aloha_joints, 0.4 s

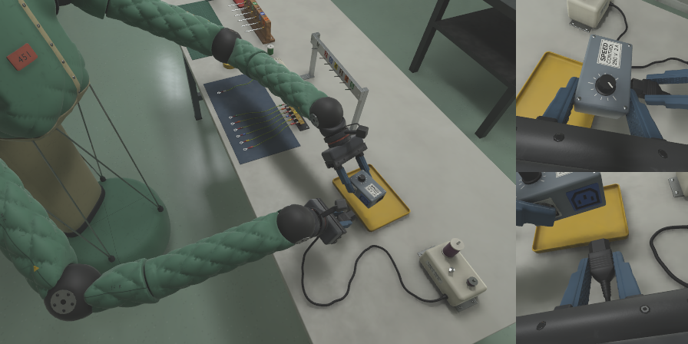R joints 50 29 -48 79 -116 48 -15, 1018 -120 78, 56 56 -61, 70 -71 -1, 28. L joints 59 20 -57 75 -128 49 2, 1044 -24 122, 60 -50 -62, -66 -75 -2, 56. Torso joints 691. Camera 912 -618 907, -15 57 -81, 97 25 0
[1.030, 0.350, -0.994, 1.311, -2.230, 0.847, 0.044, 0.51, 0.881, 0.513, -0.838, 1.381, -2.021, 0.840, -0.254, 0.26, 0.691]

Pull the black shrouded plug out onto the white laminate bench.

[1.029, 0.350, -0.994, 1.313, -2.231, 0.845, 0.044, 0.42, 0.844, 0.483, -0.833, 1.320, -2.018, 0.792, -0.317, 0.00, 0.691]
